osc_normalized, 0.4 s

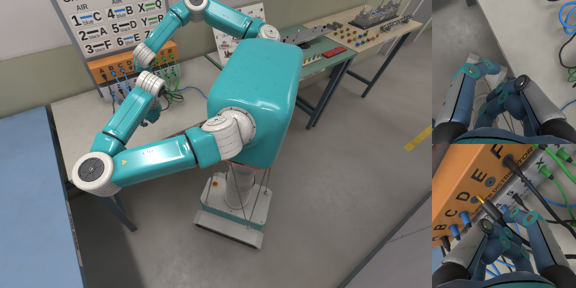R 589 -125 1030, 56 -49 -67, -51 43 -75, 0, tips 0 18 95, 7 0 122, 0 -16 67, -9 0 121. L 376 169 1016, 35 -11 -93, 89 -27 36, 0, tips 0 -18 95, 15 0 123, 0 16 67, -15 0 123. Base. Camera -59 621 1597, 20 -59 -78, -94 -34 1

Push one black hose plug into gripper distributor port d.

[0.178, 0.128, -0.199, 0.257, 0.302, 0.072, 1.00, 0.000, 0.000, 0.000, 0.000, 0.000, 0.000, 0.000, 0.000, 0.000, 0.000, 0.000, 0.000, 0.000, 0.000, 0.000, 0.000, 0.000, 0.000, 1.00, 0.000, 0.000, 0.000, 0.000, 0.000, 0.000, 0.000, 0.000, 0.000, 0.000, 0.000, 0.000, 0.000, 0.000, 0.000]
